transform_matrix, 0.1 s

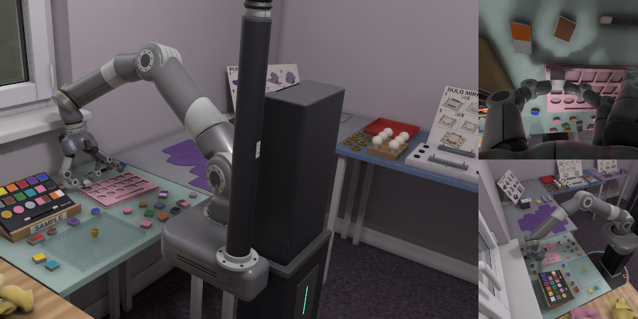R 690 -59 38, -17 -4 -98, -10 -99 6, 19, tips 0 -24 158, 30 118 162, 0 19 160, -30 118 162. Base. Camera -504 877 756, 50 -78 -39, -83 -56 7
matrix: 0.979 -0.105 -0.175 0.690 -0.113 -0.993 -0.039 -0.059 -0.169 0.058 -0.984 0.038; gripper: 0.019; thumb: 0.000 -0.024 0.158; index: 0.030 0.118 0.162; middle: 0.000 0.019 0.160; ring: -0.030 0.118 0.162
base: 0.000 0.000 0.000

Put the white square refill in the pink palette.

matrix: 0.980 -0.096 -0.175 0.691 -0.105 -0.994 -0.041 -0.060 -0.170 0.059 -0.984 0.033; gripper: 0.016; thumb: 0.000 -0.022 0.157; index: 0.030 0.119 0.162; middle: 0.000 0.018 0.159; ring: -0.030 0.119 0.162
